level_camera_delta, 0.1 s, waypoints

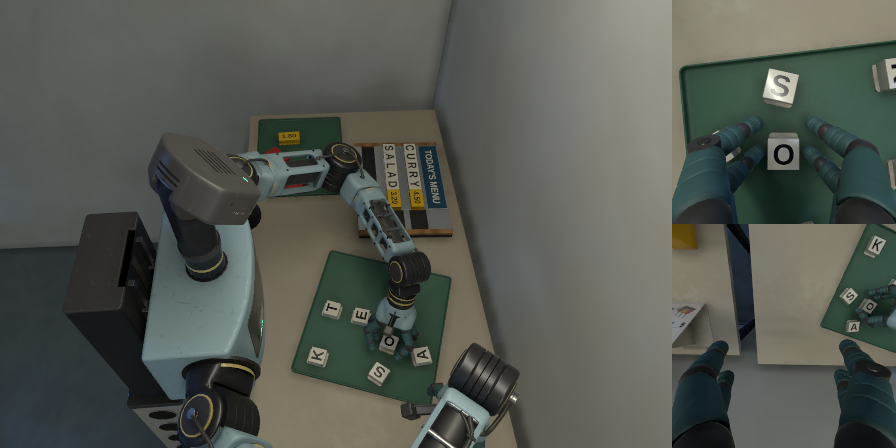R 183 860 244, 0 100 0, -8 0 100, 112, tips 19 -66 131, 19 66 131, -19 66 131, -19 -66 131. L 119 1131 509, -15 93 -34, -92 -1 39, 44, tips 19 30 131, 19 -30 131, -19 -30 131, -19 30 131. Base. Camera 1162, 0 80 60, 100 0 0

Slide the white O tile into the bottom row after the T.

R500500501500500500500t500500500i500500500m500500500r500500500 L500499500500500500499t500499500i500500500m500500500r500500500 B500500500
